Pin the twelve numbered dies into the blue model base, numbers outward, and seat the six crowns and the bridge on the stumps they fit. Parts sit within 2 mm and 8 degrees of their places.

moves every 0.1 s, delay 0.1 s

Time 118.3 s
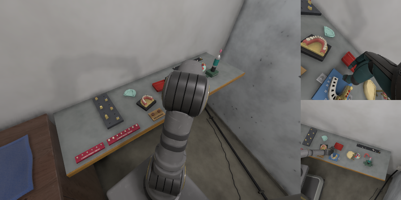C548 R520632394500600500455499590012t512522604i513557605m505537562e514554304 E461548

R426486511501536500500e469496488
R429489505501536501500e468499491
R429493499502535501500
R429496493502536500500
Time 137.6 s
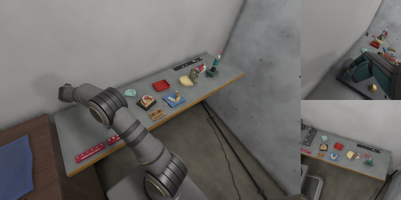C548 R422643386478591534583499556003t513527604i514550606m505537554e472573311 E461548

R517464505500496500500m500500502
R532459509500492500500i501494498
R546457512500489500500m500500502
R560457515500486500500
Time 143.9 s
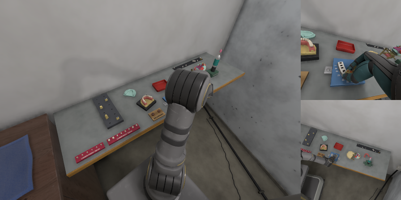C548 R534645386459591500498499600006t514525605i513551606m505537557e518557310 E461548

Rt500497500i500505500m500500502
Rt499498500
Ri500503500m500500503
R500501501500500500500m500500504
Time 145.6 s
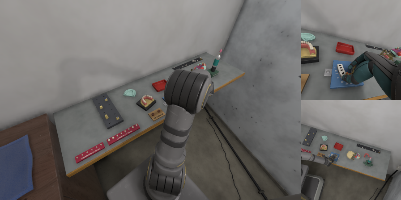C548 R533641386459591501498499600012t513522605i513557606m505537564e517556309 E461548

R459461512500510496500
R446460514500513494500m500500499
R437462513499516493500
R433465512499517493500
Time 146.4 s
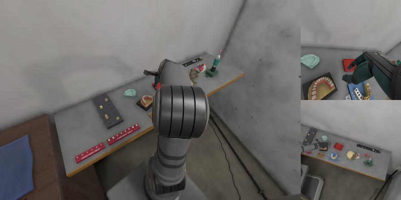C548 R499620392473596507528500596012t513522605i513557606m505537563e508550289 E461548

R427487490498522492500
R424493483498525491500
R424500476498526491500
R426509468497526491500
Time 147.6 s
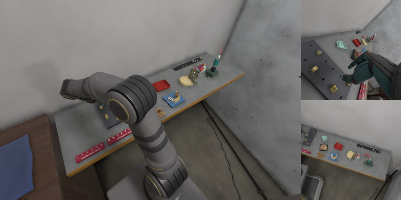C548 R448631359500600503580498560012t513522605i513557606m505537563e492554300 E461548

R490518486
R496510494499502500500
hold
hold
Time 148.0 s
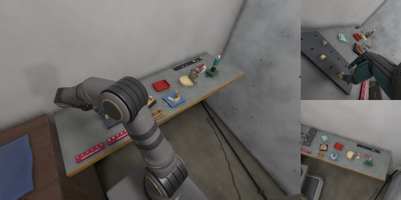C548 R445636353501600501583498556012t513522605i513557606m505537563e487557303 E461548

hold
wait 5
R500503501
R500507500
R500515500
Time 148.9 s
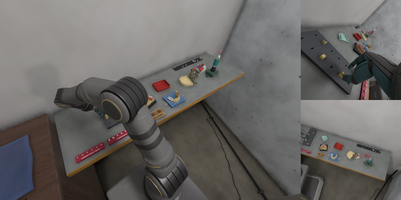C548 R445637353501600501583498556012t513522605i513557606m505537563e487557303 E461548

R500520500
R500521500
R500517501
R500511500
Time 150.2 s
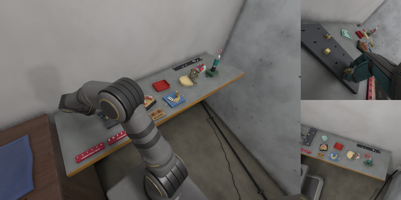C548 R444644353501600501583499556005t513526605i513551606m505537562e485559305 E461548

Rt500505499i500496499
Rt501509497i501493497m500500498
Rt501510497i502491497m500500497
hold
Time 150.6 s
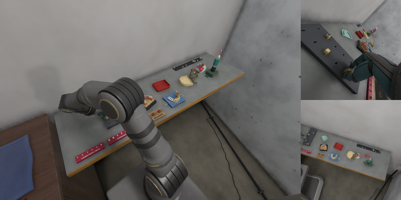C548 R444644353501600501583499556003t513527605i513550605m505537561e485559305 E461548

Ri501491497m500500497
hold
hold
R500497501m500500497
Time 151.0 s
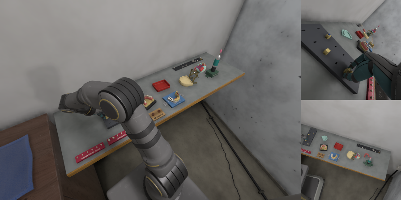C548 R445644353501600501583498556003t513527605i513550605m505537558e485559305 E461548

R500493501
R501486501
R503479501m500500498
R512473504500498500500
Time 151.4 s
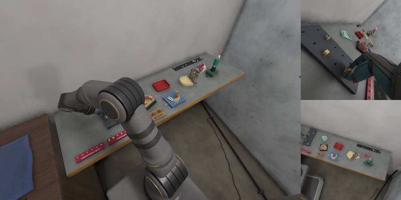C548 R445642353501600501583498556003t513527605i513550605m505537556e485559304 E461548

R524471509500496500500
R543474515500494500500m500501498
R559478521500491500500
R574483525500489500500
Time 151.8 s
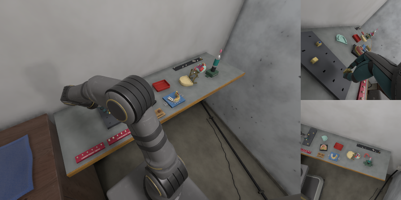C548 R455633357501600501580499560004t513527605i513550605m505538553e494553299 E461548

R583486528500488500500
R587489529500488499500
R589491529500487499500
R589494529500487499500
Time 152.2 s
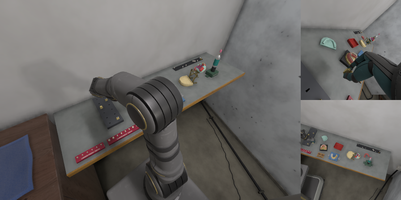C548 R476630364501600501573499569004t513527605i513550605m505538553e503548292 E461548

R589495529500487500500
R590497529500487500500
R589498530500487500500
R587501529500487500500
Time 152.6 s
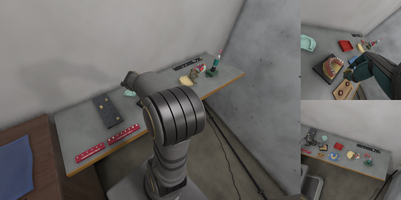C548 R507628374500600501561499579004t513527605i513550605m505538553e512547284 E461548

R582504528500488499500
R571510524501490499500
R557515519501492499500
R538520512501494499500
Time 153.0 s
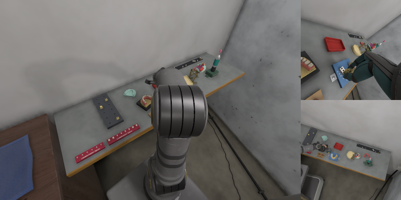C548 R524634385500600501552499586004t513527605i513550605m505538553e508550292 E461548

R522522507
R509520503
R503515501
R500509501
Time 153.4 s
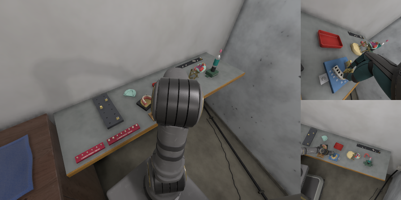C548 R530639387501600501549498587004t513527605i513550605m505538553e508551296 E461548

hold
hold
hold
R500500500
hold
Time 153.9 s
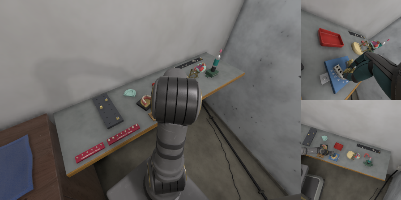C548 R530641387501600502549498587004t513527605i513550605m505538553e508551297 E461548

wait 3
R500501501
R501503500
R501504500
R501504500
R501504500500499500500
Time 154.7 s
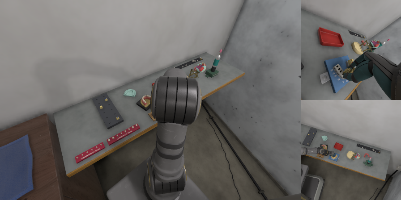C548 R530642386501600502549498587004t513527605i513550605m505538553e508552298 E461548

R500505500
hold
R500503500
hold
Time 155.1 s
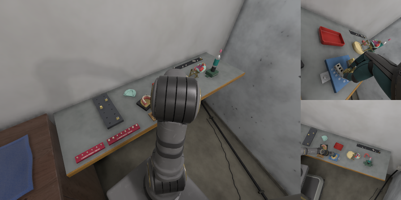C548 R530643386501600502548498588004t513527605i513550605m505538553e508552298 E461548

hold
R500502501
R500503501
R500505501
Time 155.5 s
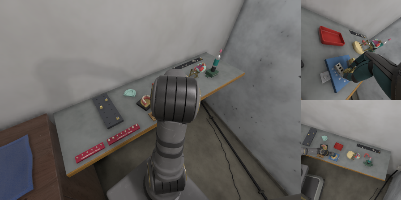C548 R531644386501600502548498588004t513527605i513550605m505538553e508552299 E461548

R500506500
R500505500
hold
hold
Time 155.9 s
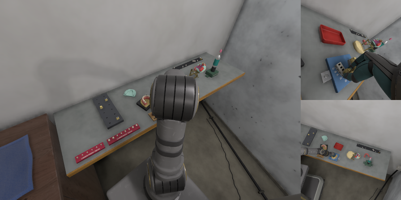C548 R531645386501600502548498588004t513527605i513550605m505538553e508552300 E461548

hold
Rt501507498i501494498
Rt500502499i500498499
Rt500499500i500501500
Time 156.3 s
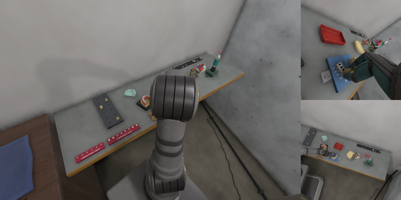C548 R531646386501600502548498588004t513527605i513550605m505538553e508552300 E461548

Rt500499500i500501500
Rt500498500i500502500
Rt500498500i500502500
Rt500495500i500505500m500500501
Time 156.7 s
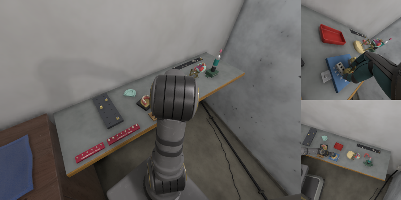C548 R531646386501600502548498588008t513525605i513552605m505538553e508552300 E461548

Rt500497500m500501503
Rm500499504
Rm500498506
Rm500499504
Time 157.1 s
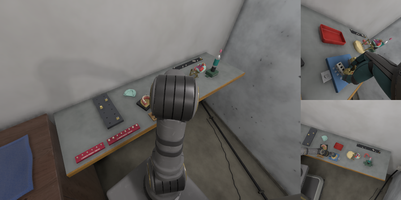C548 R531646386501600502548498588012t513522605i513557605m505538556e508552300 E461548

Rm500501503
Rm500500502
Rm500500502
hold
Rm500500502
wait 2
R499497501
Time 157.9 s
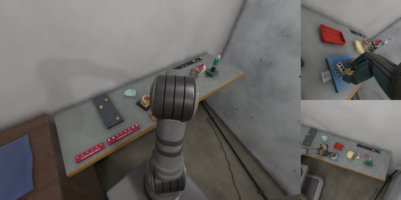C548 R531646386501600502548498588012t513522605i513557606m506537562e508552300 E461548

R499493500
R497487500500501500500
R494481498
R483478493500503500500
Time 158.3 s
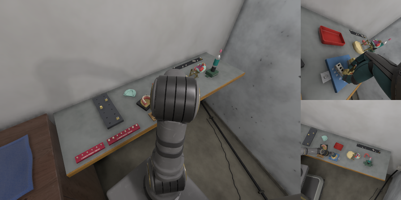C548 R530643386501600502549498587012t513522605i513557606m506537562e508552298 E461548

R470477488500505500500
R451481480499509500500
R437485474499511500500
R426490469500513500500
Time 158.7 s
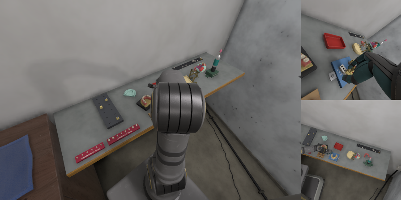C548 R521637382500600501553499585012t513522605i513557606m506537562e508550292 E461548

R421493467500514500500
R418496466500515500500
R417497466500515500500
R416500465500515500500
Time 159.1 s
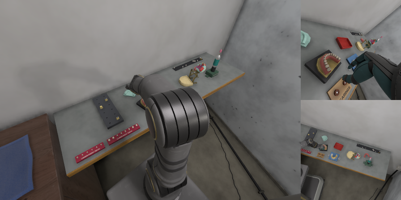C548 R499631368501600502567498575012t513522605i513557606m506537562e511547284 E461548

R416502465500515500500
R418504465499515500500
R422507467499514500500
R433510471499512501500
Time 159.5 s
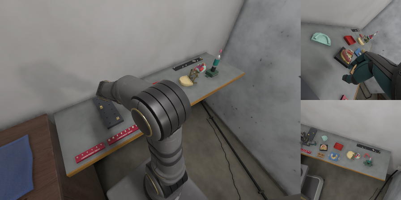C548 R477632359501600502576498565012t513522605i513557606m506537562e506547288 E461548

R447512477500509501500
R465511485500506501500
R480509492
R491506497500502500500
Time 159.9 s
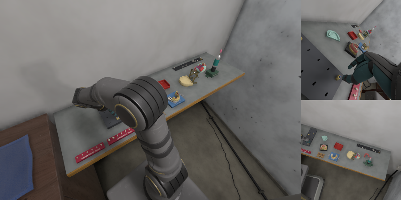C548 R461635352501600501582498557012t513522605i513557606m506537562e497551294 E461548

hold
hold
hold
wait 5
R500503501
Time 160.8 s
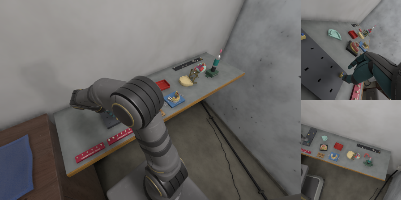C548 R459636351501600501583498556012t513522605i513557606m506537562e495551296 E461548

R500507501
R500515501
R500520500e495505511
R500521500
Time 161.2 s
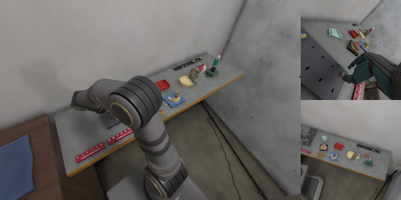C548 R459639352501600501583498556012t513522605i513557606m506537562e494552296 E461548

R500517500
R500511501
hold
hold
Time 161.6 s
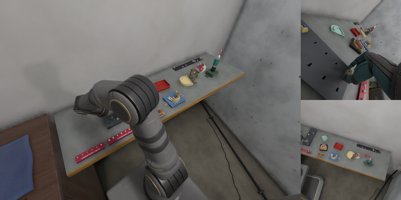C548 R459644351501600501583498556012t513522605i513557606m506537562e493553299 E461548

hold
Rt500504500i500497500
Rt500506500i500495500
Rt500507500i500495500
Rt500507500i500494500
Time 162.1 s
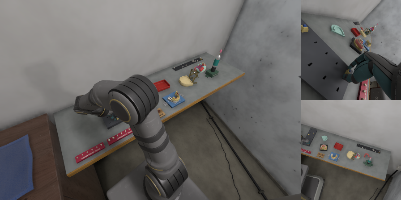C548 R459644352501600501583498556006t513526605i513553606m506537562e493553300 E461548

Rt500507500i500494500
Rt500504499i500497499
R501501500t501507497i501494497m500500499
Rt501510496i502491496m500500497
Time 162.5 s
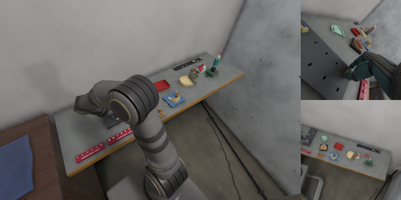C548 R459644352501600501583498556004t512527606i513551606m506537562e493553300 E461548

hold
Rm500500497
Rm500500497
hold
hold
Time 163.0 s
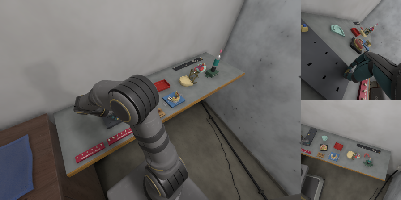C548 R459644351501600501583498556003t513528605i514550605m506537557e493553299 E461548

R500497501m500500497
R500493501
R500486501
R502480501m500500498
R508473504500499500500
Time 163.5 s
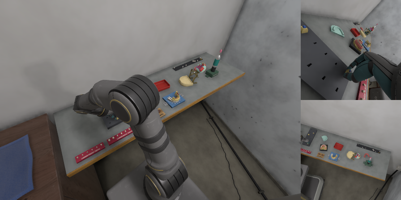C548 R459643351501600501583498556003t513528605i514550605m506537555e493553299 E461548

R516468508500498500500
R530465514499496500500
R544465520499495500500
R557468527500493500500
